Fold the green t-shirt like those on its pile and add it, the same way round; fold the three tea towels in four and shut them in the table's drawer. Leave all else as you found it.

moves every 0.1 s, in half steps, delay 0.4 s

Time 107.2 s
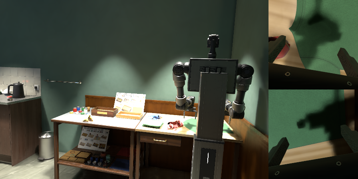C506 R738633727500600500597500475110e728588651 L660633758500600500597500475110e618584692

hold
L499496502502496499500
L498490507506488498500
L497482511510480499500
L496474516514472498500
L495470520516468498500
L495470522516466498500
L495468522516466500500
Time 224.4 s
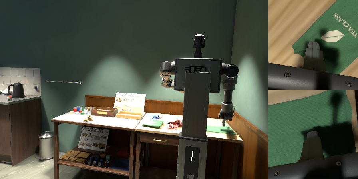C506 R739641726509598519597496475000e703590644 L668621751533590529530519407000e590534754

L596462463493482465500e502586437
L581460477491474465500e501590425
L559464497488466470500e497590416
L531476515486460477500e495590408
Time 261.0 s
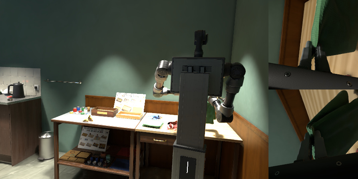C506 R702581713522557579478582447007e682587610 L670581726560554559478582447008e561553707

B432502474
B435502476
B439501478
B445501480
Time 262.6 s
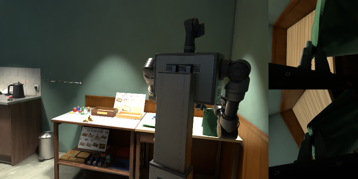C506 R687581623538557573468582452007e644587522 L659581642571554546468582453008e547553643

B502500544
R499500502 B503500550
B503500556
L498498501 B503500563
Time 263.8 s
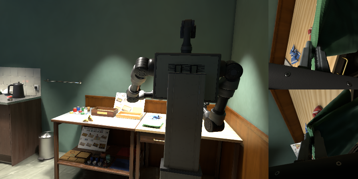C506 R632581664503557582491582443007e638587553 L598581670545554571491582444008e500553625

B504501585
B504501584
B504501582
B504501579
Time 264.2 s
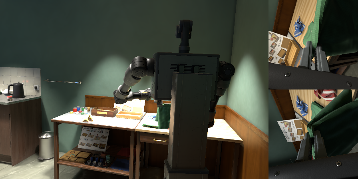C506 R594581676483557580505582443007e628587569 L561581672526554580505582443008e476553605

L499498498500498500500 B504501577
B503501573
L502500499 B503501569
B503501564
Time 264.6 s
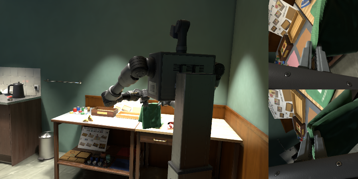C506 R556581678464557574519582446007e614587583 L524581666505554584519582446008e459553580

B503501558
R502500501 B502501552
B501501544
R504498501 L502498501 B501501538
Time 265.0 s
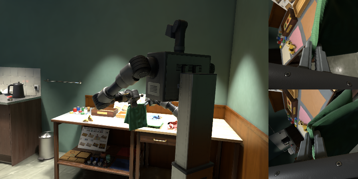C506 R523581671449557564530582451007e600587591 L495581654487554583530582451008e449553555

R504498499 B501501530
B501501523
L502500501 B501501515
R502500501 L503500503500502500500
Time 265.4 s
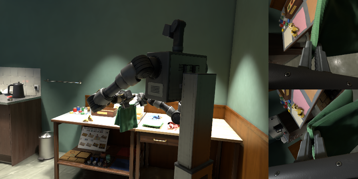C506 R502581663440557556537582456007e589587595 L476581641475554580537582456008e445553536

B504501501
B514501500
B527501498
B539500493
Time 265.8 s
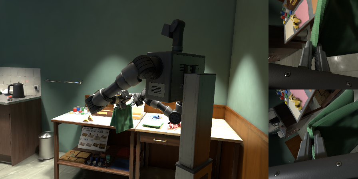C506 R494581659437557552540582458007e584587596 L469581636470554579539582458008e445554527

B549500489
B558499490
B563499491
B566499493
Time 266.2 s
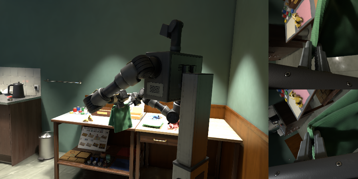C506 R488580662436557551540582459007e578587601 L463580639469554579539582459008e441554529

B566499494
B564498494
L499500498 B561498495
B552498498
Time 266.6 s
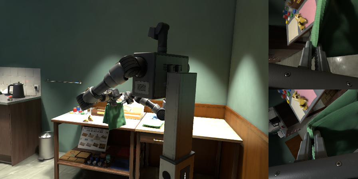C506 R471581682436557552540582459007e563587617 L447581659470554579539582458008e425554547

B543498499
B532498500
B521498502
B509499502
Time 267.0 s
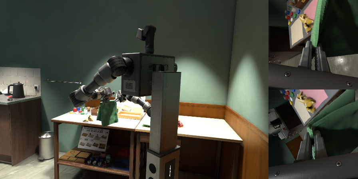C506 R454581703437557552540582458007e545587637 L429581680471554579539582458008e407554568

B503499497
B504498488
B508498477
R502502506 L500502506 B512498467
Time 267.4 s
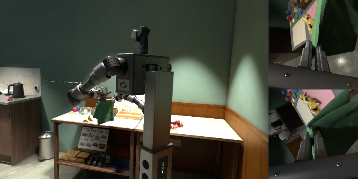C506 R446581712437557553539582458007e536587648 L422581689471554579539582458008e397554579

L498504509 B516498459
B519498452
R502500501 L502500501 B522498445
R504498499 L504498499 B524497438
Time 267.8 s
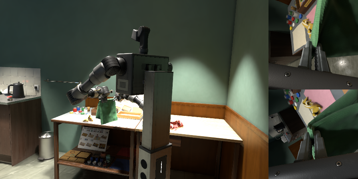C506 R452580716440557556537582457007e537587649 L426580694475554580537582456008e395554585

B526497433
R503500503 B527497430
B529497427
B530497421
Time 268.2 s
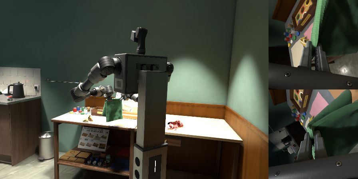C506 R470581734449557565530582451007e543587653 L441581716488554583529582451008e393554611

L502500501 B530497422
B530497421
L504498499 B530497423
B530497423
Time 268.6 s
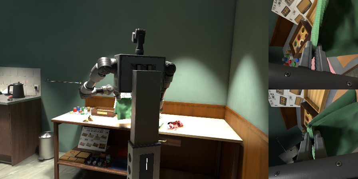C506 R499581752465557574518582446007e552587657 L467581742507554584517582446008e397554649

B528497429
R499500498500502500500 B527497432
B525498438
L499498496 B523498444
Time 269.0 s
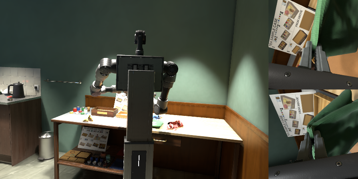C506 R531581763482557580506582443007e562587659 L497581760525554580505582443008e411554690

B519498452
B516498458
L495498497 B513499466
R498498499 B510499474
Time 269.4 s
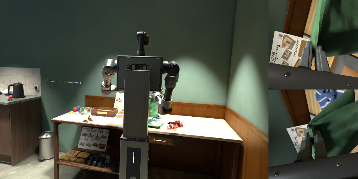C506 R567581768502557582492582443007e573587659 L534581773544554572491582443008e431554722

B507499481
B504499490
R496498499 L498498501
hold
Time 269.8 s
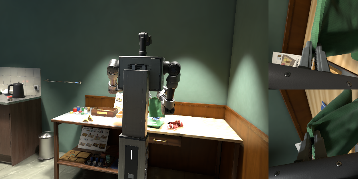C506 R586581766512557581485582444007e578587658 L553581775552554566484582445008e446554739

hold
hold
hold
hold
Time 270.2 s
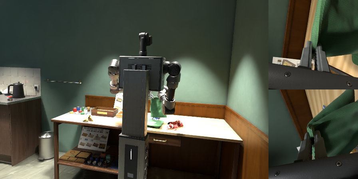C506 R589581767514557581484582445007e580587658 L557581776553554565483582445008e450554743

hold
L498500499
hold
hold
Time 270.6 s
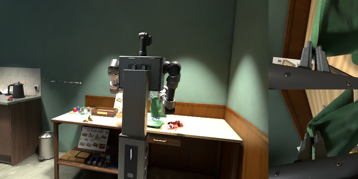C506 R589581766514557581483582445007e580587658 L557581776554554565483582445008e450554743

B500500500
hold
hold
hold
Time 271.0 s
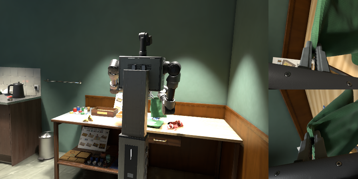C506 R589581766515557581483582445007e580587658 L557581776554554565483582445008e450554743

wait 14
R496504507 L496504507
R490508517 L490508517
R485512529 L483512529
R482514534 L481514536
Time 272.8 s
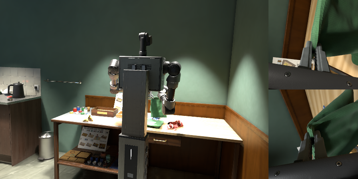C506 R589581766515557581483582445007e580587658 L557581776554554565483582445008e450554743

R480518534 L480518534
R480520528502498501500e494496508 L481522530
R486528510e499504490 L486530510
R493536489 L491536490
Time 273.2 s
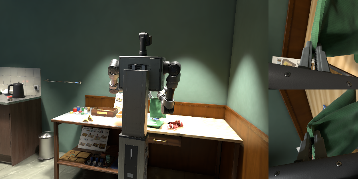C506 R587583770515557581483582445007e578586659 L555583780554554565483582445008e448553743

R494538477502500499500 L494540477502500499500
R493536473 L493538475
R492536471502500499500 L491536473502500499500
R490536471502500499500 L490534471502500499500
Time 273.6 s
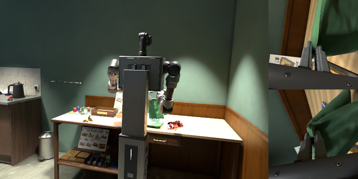C506 R584588775514557581484582445007e576585661 L551588784554554564483582445008e445553743

R492534469504500499500 L492534469504500499500
R492534469 L491534467
R491534467 L491532467
R490532470502500501500 L490532470502500499500
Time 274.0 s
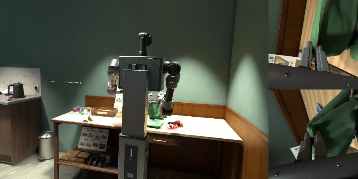C506 R582596769514556582484583446007e574588653 L550596779554553565483583446008e444556740

R490532470e502506460 L490534471504500499500e505514488
R492534469504500499500e504504460 L490534470
R492534469e502504460 L492532469504500499500
R491534467502500499500e498502461 L491532467
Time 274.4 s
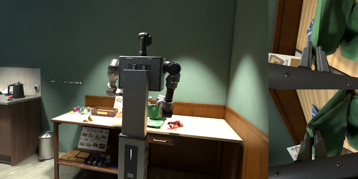C506 R581603763514555583484584447007e572590644 L548603773554552566484583447008e443559737

R489530468504500499500e499502463 L491532467
R489530468 L491532467504500499500
R489532468504500499500 L489532468
R490532470 L489532468504500499500
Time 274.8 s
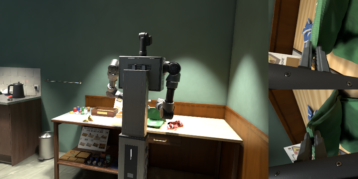C506 R579610757514553584485585449007e573591636 L546610766555550567484585449008e443563734

R491532467504500499500 L492530469504498499500
R491532467 L491532467504500499500
R491530467504502499500 L491530467504500499500
R489530468 L489532468504500499500
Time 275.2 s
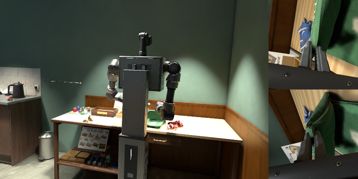C506 R576617750515551585485586451007e572591628 L544617760555548568485586451008e444567729

R489530468504500499500 L489532466
R489532468 L489530468504500499500
R491532465504500499500 L491530467504500499500e509518473
R491528465506500500500 L491530465504500499500e509518473
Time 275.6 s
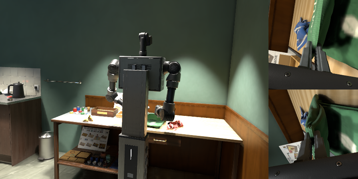C506 R575622744515549586486587453007e571591621 L542622754555546569486587453008e445572723

R490528463 L489528466504500499500e507518471
R488526464504500499500 L488528464504500499500
R488526464506500498500 L489526466506500498500
R489526466506500498500 L489526466506500498500
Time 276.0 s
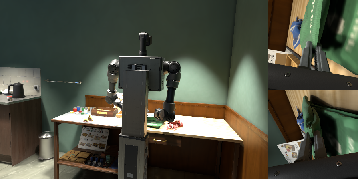C506 R572630736516546587487588455007e571590614 L540630746556544570486588455008e446577717

R491522473 L490520471
R493516481502500499500 L494514479
R497506490 L497506490
hold
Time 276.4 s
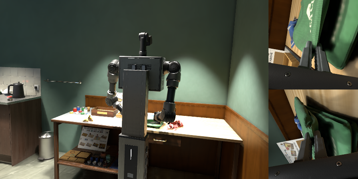C506 R570635729516543589487590459007e570589608 L538635739556541572487590458008e447580711

hold
hold
R500506500 L500506500
R500512500500500500505 L500512500502500499504
